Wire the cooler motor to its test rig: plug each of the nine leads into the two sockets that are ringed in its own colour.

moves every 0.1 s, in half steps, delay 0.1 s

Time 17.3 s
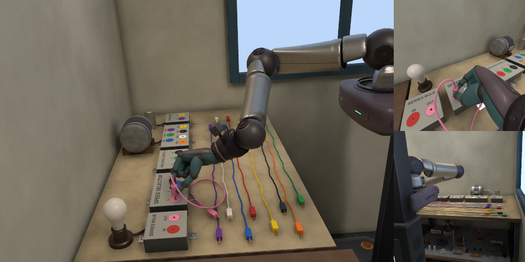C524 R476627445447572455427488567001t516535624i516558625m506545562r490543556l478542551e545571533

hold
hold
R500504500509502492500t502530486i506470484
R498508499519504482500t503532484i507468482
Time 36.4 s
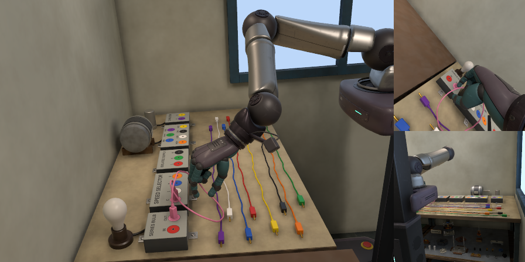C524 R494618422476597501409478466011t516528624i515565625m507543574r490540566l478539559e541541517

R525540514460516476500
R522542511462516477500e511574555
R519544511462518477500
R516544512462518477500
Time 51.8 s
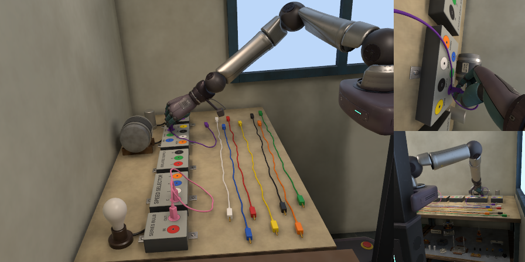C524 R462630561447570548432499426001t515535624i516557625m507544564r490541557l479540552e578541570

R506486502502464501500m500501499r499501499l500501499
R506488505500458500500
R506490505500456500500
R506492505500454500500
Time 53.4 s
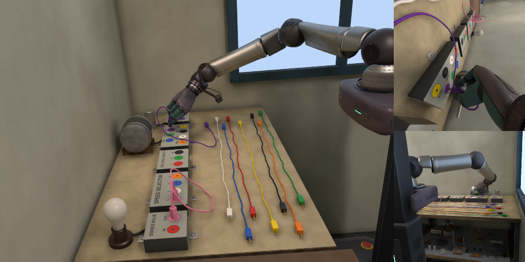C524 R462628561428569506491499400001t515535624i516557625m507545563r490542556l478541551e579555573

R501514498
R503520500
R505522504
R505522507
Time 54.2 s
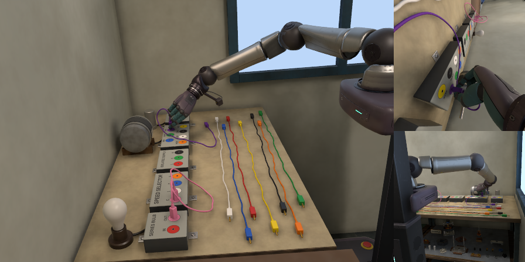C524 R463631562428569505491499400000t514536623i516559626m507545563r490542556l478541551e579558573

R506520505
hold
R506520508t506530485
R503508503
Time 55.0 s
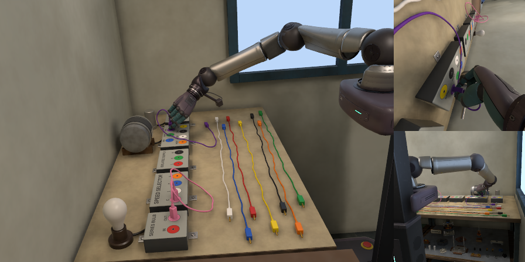C524 R463632562428569506491499400000t513537623i516559626m507545563r490543556l478541551e579558573

hold
Rt502516494i503482493
Rt499500500i500500501
Rt500498500i500502500
Rt500496500i499504500
Rt501494500i499505499m500500502r500499502l500499501
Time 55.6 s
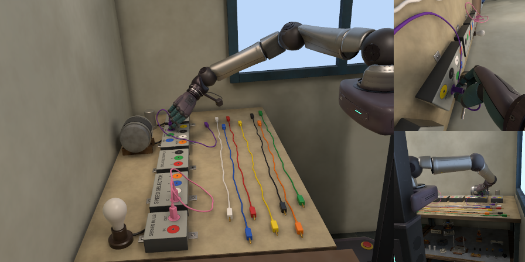C524 R463632562428570506491499400003t512535623i515561627m507545563r490543556l478541551e579558573

Rt502494501m500501504r500500504l501497503
Rt502496501i500502499m500500505r500499505l501498505
Rm500498508r500499503
R503494497i500499500r500497504
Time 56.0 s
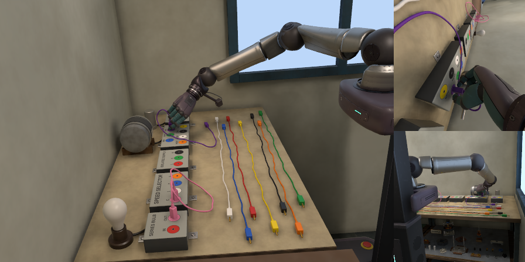C524 R463632562428570506491499400012t514528624i515566625m507545567r490542560l479539555e579558573

R505490497r500498503l500501503
R513478498500502500500m499500502r500498503
R520466499m499500502r500500502l500500503
R527450500498508499500r500500502
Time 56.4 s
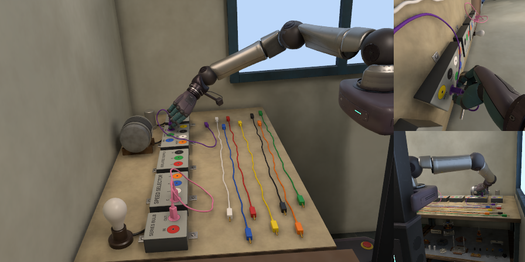C524 R463630561428570506491499400011t515528624i515565626m506543573r490540564l478540558e579557573

R534440500497516497500
R540436503495528493500e545418512
R547436509492536491500e556408509
R551444518491544489500e553408503
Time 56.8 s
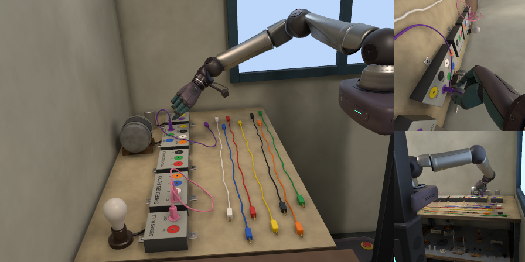C524 R468622562430571511483498401011t515528624i515565626m506543574r490540566l478539559e586548576

R554454526491546489500
R558468534491548489500
R558482540491548489500
R558498543491550489500
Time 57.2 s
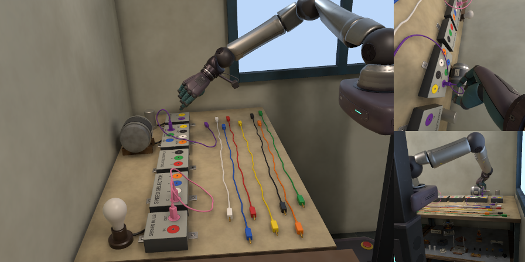C524 R477614567440576525456495410011t515528624i515565626m506543574r490540566l478539559e594533576

R557512544492550488500
R554524544491550486500
R550532543491548486500
R545540539491548489500
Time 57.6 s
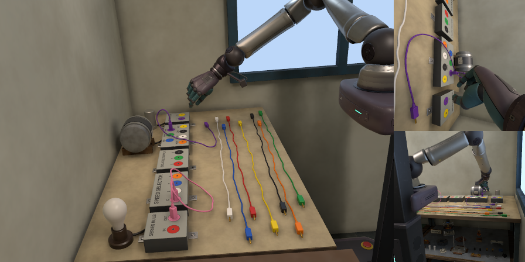C524 R487617575455582536433495426011t515528624i515565626m506543574r490540566l478539559e600525575

R542548537491548489500
R536552531491550489500
R529554525492548488500
R521548516494546489500
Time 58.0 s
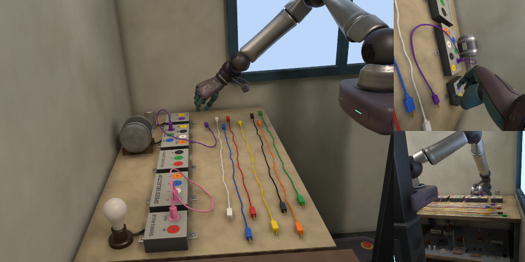C524 R494625582471586541415496448011t515528624i515565626m506543574r490540566l478539559e599522573

R515538510495540490500
R509526505495530493500
R506514502497518495500
hold
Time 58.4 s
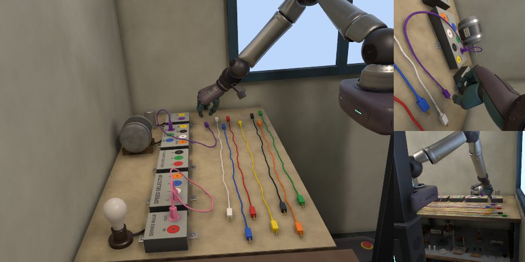C524 R496631584484589543406499467011t515528624i515565626m506543574r490540566l478539559e591520569

R503502500500504500500
R501500498500502500500
hold
hold
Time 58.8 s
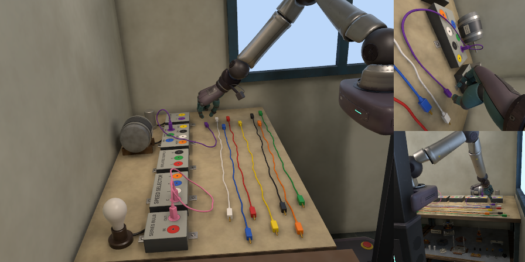C524 R497632584486589543405500470011t515528624i515565626m506543574r490540566l478539559e589520568

hold
R500502503504500501500
R500508506510502504500
R499522510519506506500
R498534511529508506500e503552527
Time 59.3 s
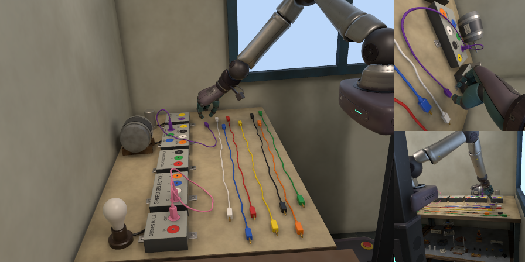C524 R496633585486588545405500470011t515528624i515565626m506543574r490540566l478539559e589521568

R498542509536510507500e495566527
R498544506539510510500e487572524
R499540502536510510500e483566517
R500532497532508509500e481558510
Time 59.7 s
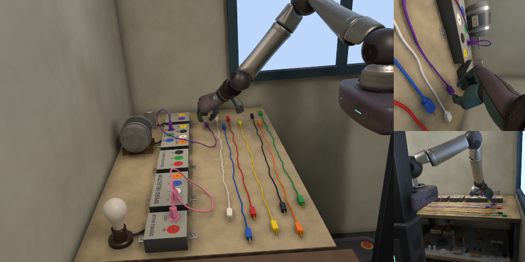C524 R496639587485579560403501475011t515528624i515565626m506543574r490540566l478539559e588530572

R501522496522506506500e483540504
R503514497513504503500
hold
hold
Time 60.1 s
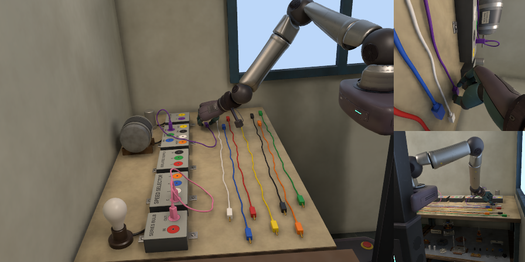C524 R495643587485569571402500479011t515528624i515565626m506543574r490540566l478539559e585537573

hold
R501498498
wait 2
Rt500505500i500494500
hold
Ri501494500
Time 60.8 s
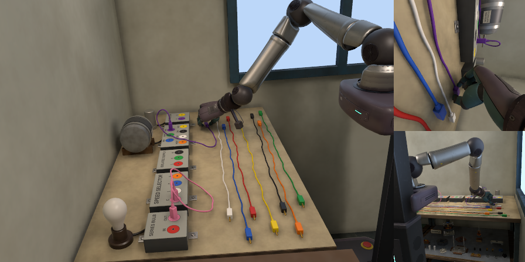C524 R495643588485568571402500479010t515529624i515564626m506543574r490540566l478539559e585538573

Rt500504500i501494500
Rt500499500
Rt501510497i502489496m500500499r500501499l501500499
Rt503521492i504479490m500500497r500500497l501500497
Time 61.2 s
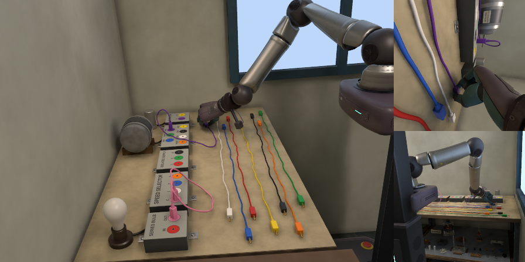C524 R495643588485568571402500479003t515533625i516559626m506543574r490540566l478539559e585538573

Rt504530487i505473486
R503498497m501500497r500500497
R504500495i501473486m501500497r500500497l501500498
R501488498496502502500t507527488m500500497l501501498
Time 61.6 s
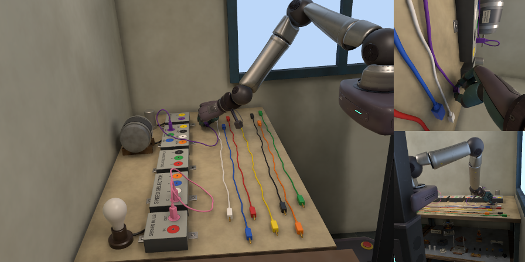C524 R495643588485568571402500479000t512535623i518557625m506543571r490540563l479539556e585538573

R500476500489506504500t508527488m500500497r500500497l500500498
R499464502478510507500m500500497r500501497l500500498
R499458504470514511500
R498454506463518513500t508527488m500500497r500501498l500501498
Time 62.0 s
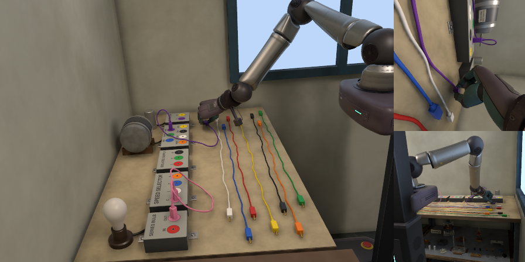C524 R495641588485572568402497482000t513535623i517557625m507543568r490540559l479540554e586535573

R495452506460520513500e530468502
R493452508458520511500e527468500
R491454508458520511500t507528488m500501498r500501499l500501499e523470498
R489454509458520511500
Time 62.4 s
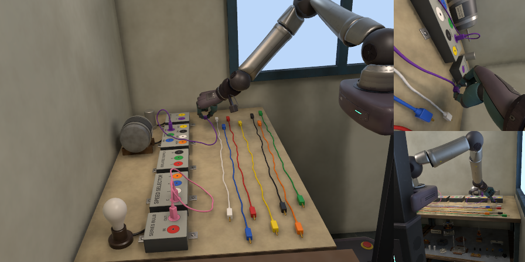C524 R494634588487584553401488494001t515534624i517557625m507543565r490541557l478541552e592530574

R488454511457520513500
R485456511457522513500i505474487m500501499r499501499
R484458512457522513500
R481460513457520513500
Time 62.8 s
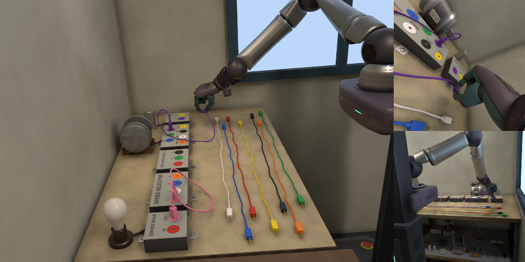C524 R492627589486594533402482509001t516534624i516557625m507545563r490542557l478541552e594525573

R478462513457520513500
R477464514458520514500
R474466515458520514500
R473470516460522513500
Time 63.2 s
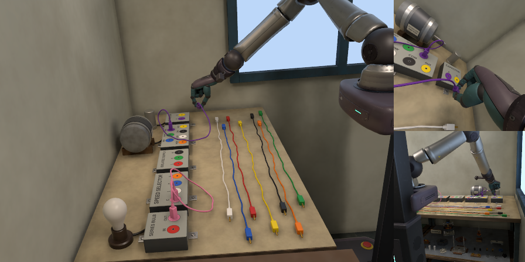C524 R488622591482598511405480525002t516534624i516557625m507545563r490542556l478542551e591519568

R470472516458520511500
R468476515458520511500e439490455
R466480515458520514500e447504467
R467488514458522514500e458518482
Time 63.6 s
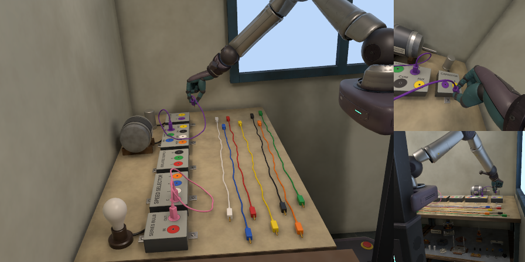C524 R483618593476597490410482540002t516534624i516557625m507545563r490542556l478542551e582516561

R465498512458522514500e463532494
R468510512458520511500e469544505
R474522512458520511500
R482528508458520511500
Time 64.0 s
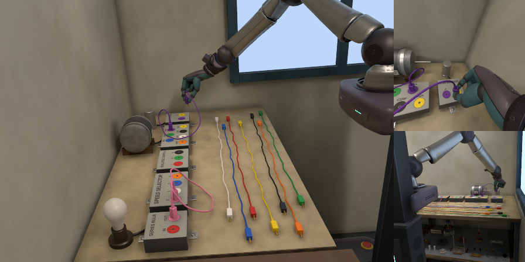C524 R477617594467590471417487554002t516534624i516557625m507545563r490542556l478542551e575520559

R489530506460520513500
R496526505464518511500
R499520502471514509500
R503512500481510507500t503528488r500501499l500500499
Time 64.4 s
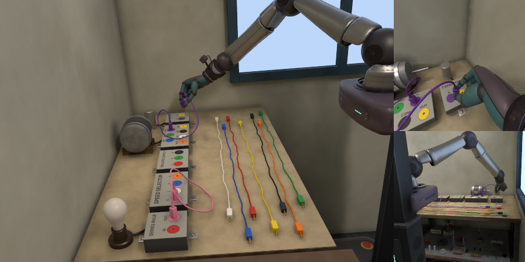C524 R474621595458579455424496565002t516534624i516557625m507545563r490542556l478542551e574528562

R503506500
hold
R503500497499502502500
hold
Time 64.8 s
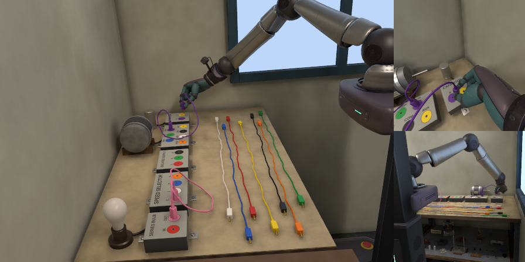C524 R474623595453574451427500568002t516534624i516557625m507545563r490543555l478542551e575531564

hold
R501498498500500500500
hold
hold
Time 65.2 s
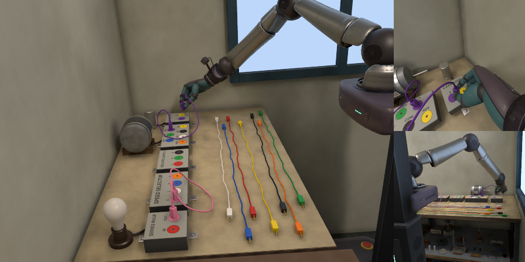C524 R474623595453573451428500569002t516534624i516557625m507545563r490543555l478542551e575531565

R496500489
R491502479499500502500
R488506474
R488510477
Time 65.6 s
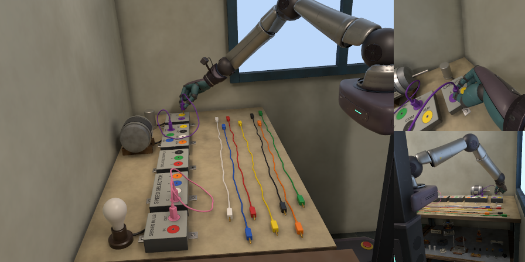C524 R473623594453573451427500569002t516534624i516557625m507545563r490543555l478542551e575531564

R492510482
R496510489
R500510494
R503510497
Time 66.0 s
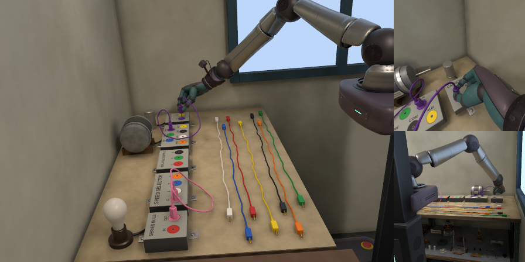C524 R471625591453573450427500569002t516534624i516557625m507545563r490543555l478542551e574532564

R501510498
R501508498
R501506498
hold
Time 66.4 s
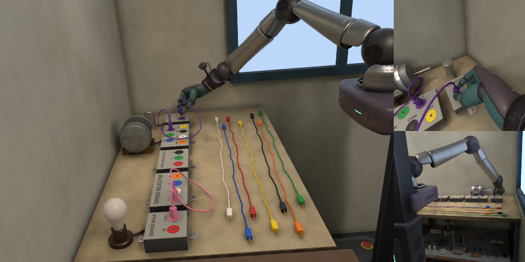C524 R471627591453573450427500569002t516534624i516557625m507545563r490543555l478542551e574534565

hold
hold
hold
R501504496509500492500t504531486i506471485
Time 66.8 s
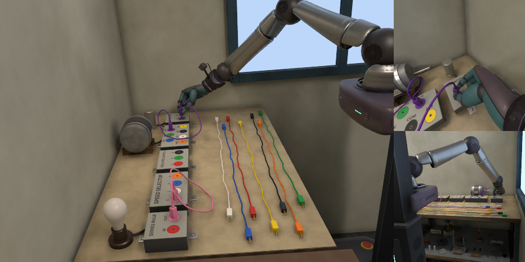C524 R471628591453573450427500569002t516534624i516557625m507545563r490543555l478542551e574534565

R498508493517500483500t504532485i506470484
R498510490528500474500t504533484i506469483
R498512490533500468500
R498510490536500465500
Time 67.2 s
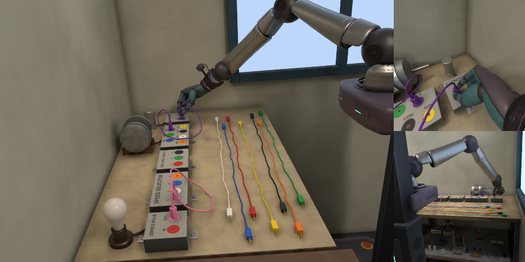C524 R471629590456577454427500569001t516534624i516557625m507545563r490543555l478542551e571532562

R501510490534500466500
R504514493
R510520495512500489500
R510526495503500497500
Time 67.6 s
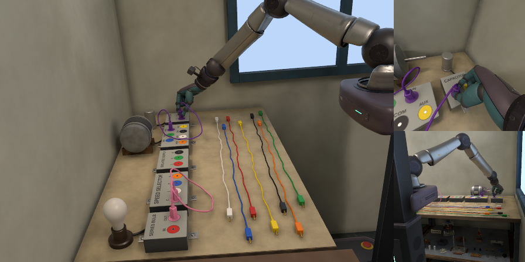C524 R471630590472592472427499569001t516535624i517557625m507545563r490543555l478542551e561526548

R507528495498500499500
R507528492
R506522490
R508522491
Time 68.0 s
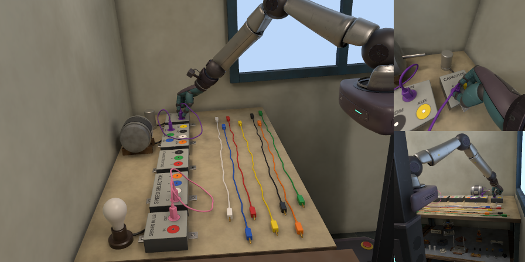C524 R471631590472592473428498569001t516536623i517558625m507545563r490543555l478542551e561527549

R508522494t504531485i506467482
R505510497
R501500498
R500498497
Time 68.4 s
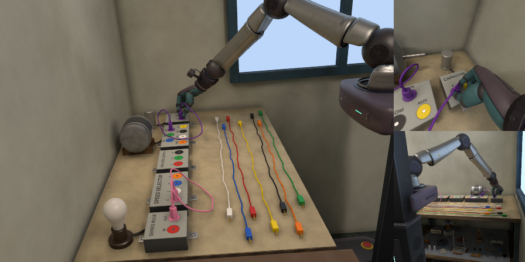C524 R471632590472592473428498569001t516536623i517558625m507545563r490543555l478542551e561527549

R500498497
hold
hold
hold
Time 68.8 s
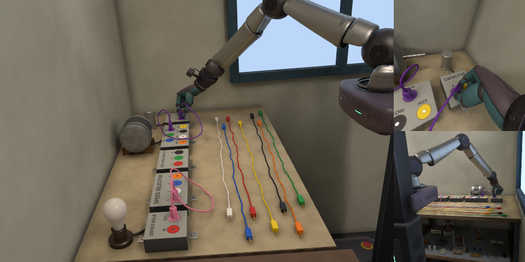C524 R471631590473592473427499569001t515535623i516558625m507545563r490543555l478542551e560527548

Rt502517494i503482493
Rt501500500i500499500
Rt500498500i500502500
Rt500496500i499504500
Rt500495500i499506500m500500502r500499502l500499501
Rt500495500i499506499m500501504r500498506l501498505
Rt500497501i500503500m500499505r500499504l501499504
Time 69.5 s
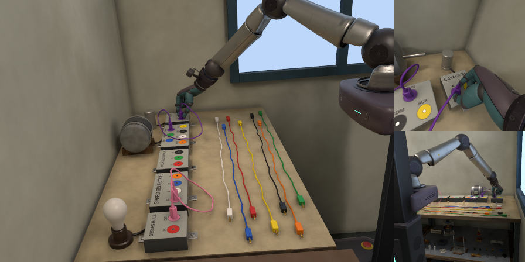C524 R471631590473592472427500569009t515530624i515563626m507545564r490542556l478541551e560527548

Rm500498507r500497504l501498504
R504494501m500498506r500499505l501499504
R506490502t500501500m499501504
R510480506m499500502l500501503
